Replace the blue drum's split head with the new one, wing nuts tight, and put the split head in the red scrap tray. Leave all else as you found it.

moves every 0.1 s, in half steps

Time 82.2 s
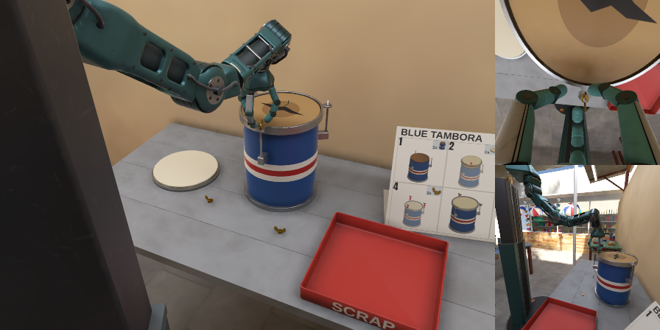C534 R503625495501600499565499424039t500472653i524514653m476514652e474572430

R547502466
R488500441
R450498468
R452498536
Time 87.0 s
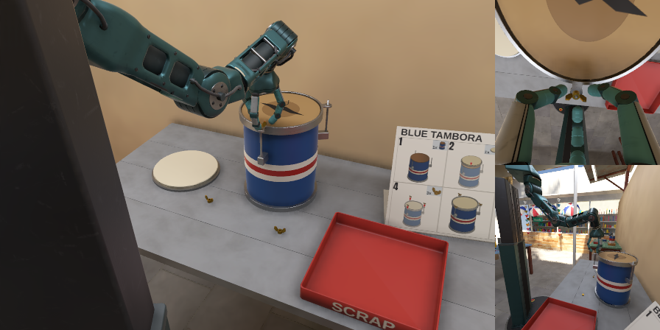C534 R504624492500600500566500424039t500472653i524514653m476514652e475574427

hold
R496500501
hold
R500500500
Rt500501500
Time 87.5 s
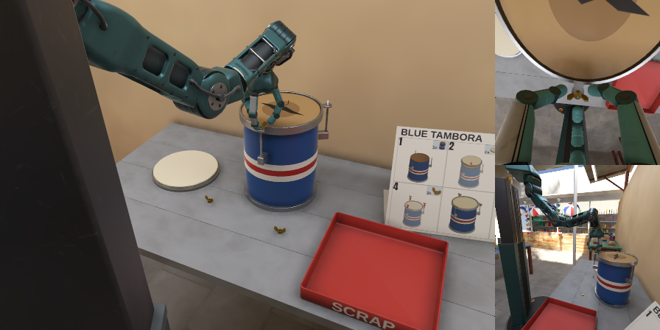C534 R503624492500600500566500424039t500472653i524514653m476514652e475574427

R500502500500506500500t500503499i497498499m502499499
R500506500500516500500t500506498i492496497m507496498
R500508500500520500500t500501500i498499500m501500500
R500508500501520502500t500503499i496498499m504498499
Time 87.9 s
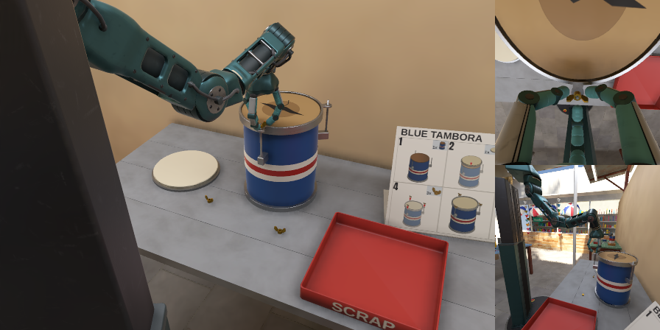C534 R503625492500600500558500419029t500476651i519511651m480511651e474576426

R498504501501514502500t500498501i503501501m498501501
Ri502501501
R500500500
Rm499501501
Rt500505500i496498500m503498501
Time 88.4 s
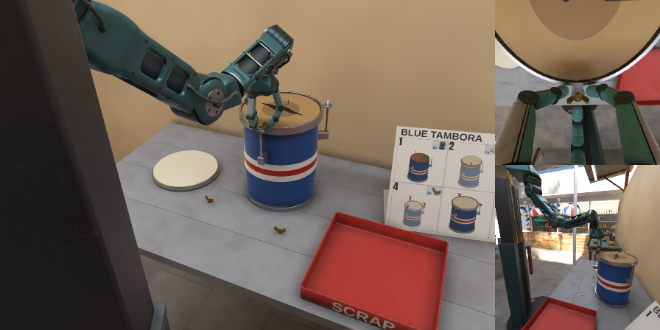C534 R503626492499600500553500415033t500475652i521512652m478512652e473577426

hold
Rt500505500i496498500m504497500
Rt500505500i496498500m505497500
Rt500505500i496498500m505497500
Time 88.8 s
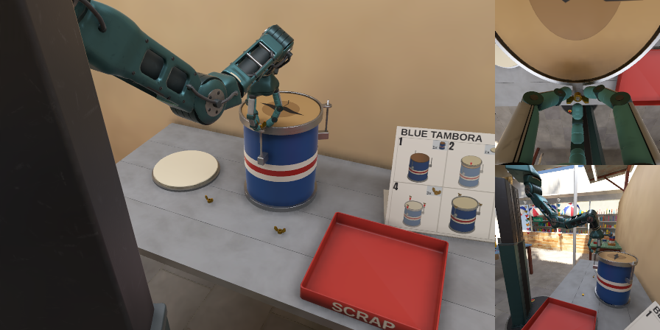C534 R503626492499600500553500415023t500481652i517510652m483510653e473577426

Rt500505500i496498500m505497500
Rt500505500i496498500m505497500
Rt500505500i496498500m505497500
Rt500500499i495497500m501500499
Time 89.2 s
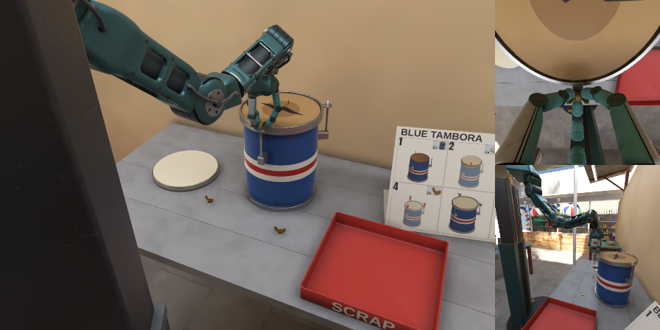C534 R503626492499600500553500415013t500486653i514508653m487508654e473577426

Rt500499500i495497500
Ri494497500
Ri496498499
Rt500503498i494497496m506497497
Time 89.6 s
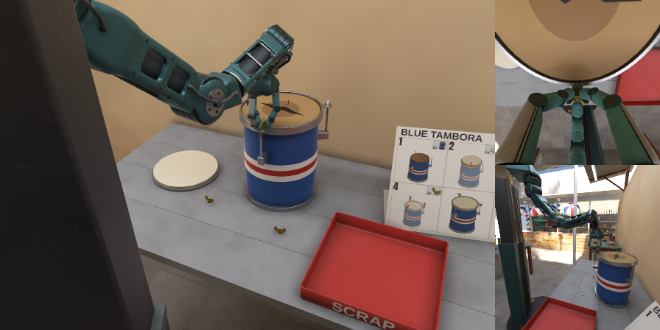C534 R504626492499600500553500415013t500485653i511506654m486508653e473577426

Rt500507496i491495493m510494495
Rt500508496i489494493m511493494
Rt500506497m511494495
Rt500505498i491495495m510495495
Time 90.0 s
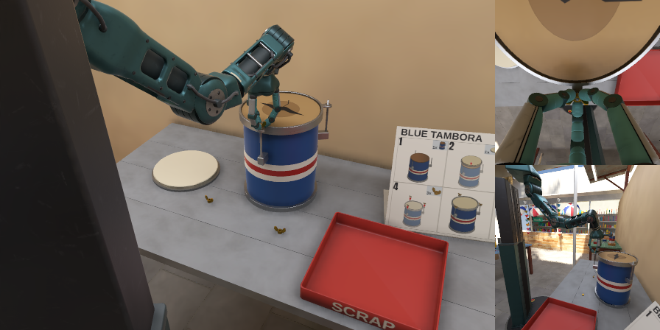C534 R504626492499600500553500415010t500488651i510506652m487507652e473577426

Rt500504499i492495496m509495496
Rt500505498i491495495m510494495
Rt500506497i489494494m511494494
Rt500507496i488493493m512493493
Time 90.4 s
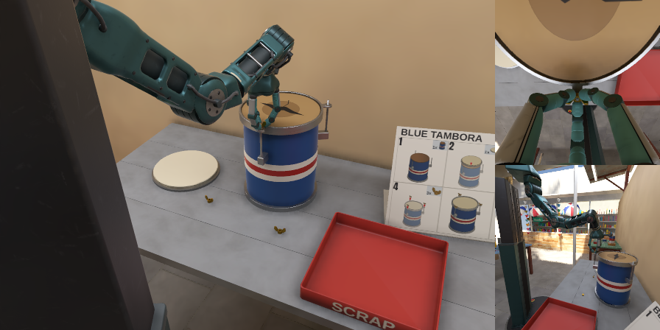C534 R504626492499600500553500415010t500487652i510506653m487507652e473577426

R498496501t500507497
R498490501
R498484501t500506497
R498478499t500505498i490494495m511494495
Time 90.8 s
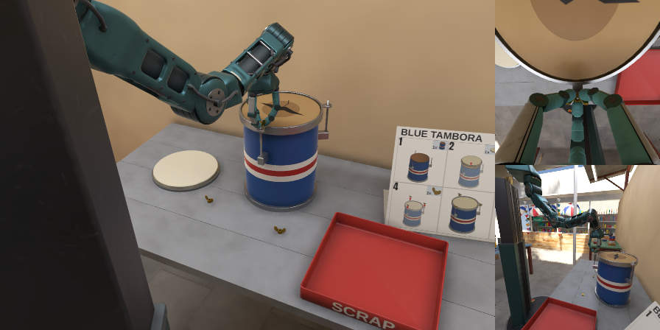C534 R503625492499600500553500415009t500488652i510506652m487507652e473576426

R498468501t500504498i492496496m509495496
R498460501
R500462500
R502470499m510495495
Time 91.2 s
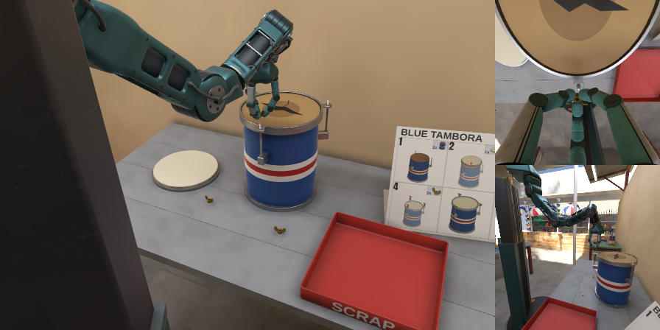C534 R503618492499600500553500415010t500487652i510506653m487508653e474575427

R502480499
hold
hold
hold
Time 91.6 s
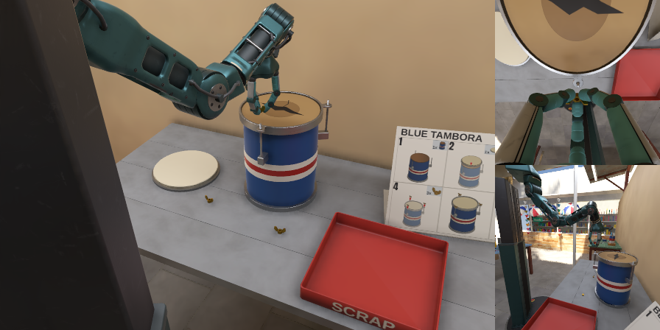C534 R503614492499600500553500415010t500487652i510506653m487508653e474575427

B501500496
B504500485
B508500469
R502502501500502500500 B512499455
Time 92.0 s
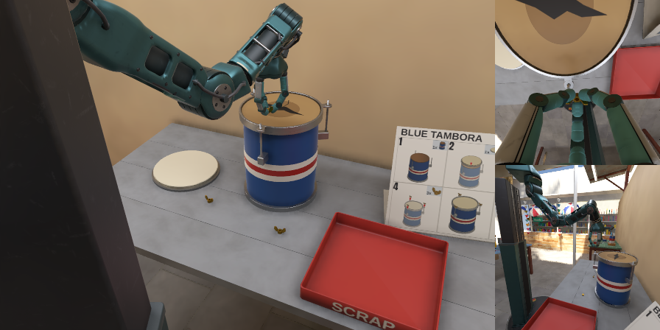C534 R511614490500600500548500412010t500487652i510506653m487508653e477575427

R504502501 B516499443
R504502500 B519499435
B520499430
B520499426
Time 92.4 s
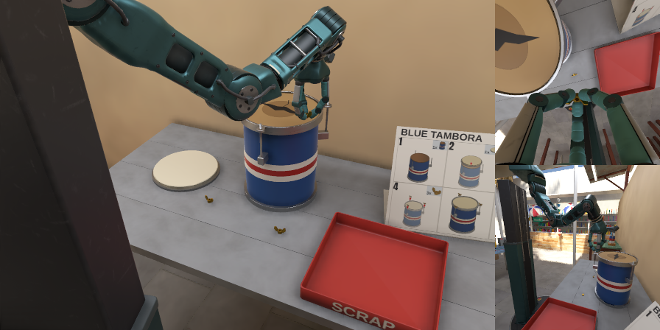C534 R537615481499600500529500404010t500487652i510506653m487508653e490575426

B520499427
B519499431
B517499438
B514499448
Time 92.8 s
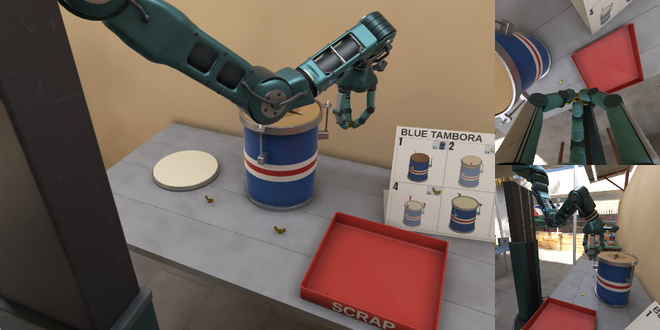C534 R560615466499600500509500400010t500487652i510506653m487508653e504575421

B511499461
R497498500i493497497m510495495 B507500475
B503500490
R496498501
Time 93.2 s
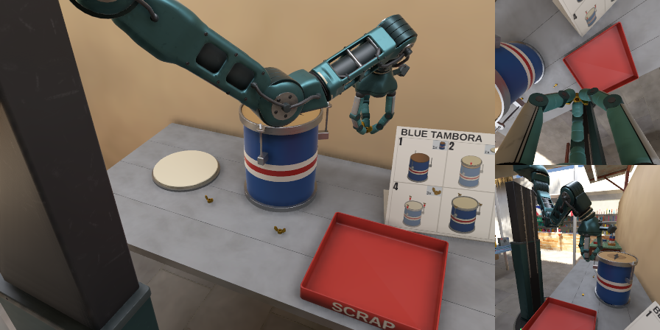C534 R567615461499600500503500400010t500487652i510506653m487508653e509575419

hold
hold
hold
hold
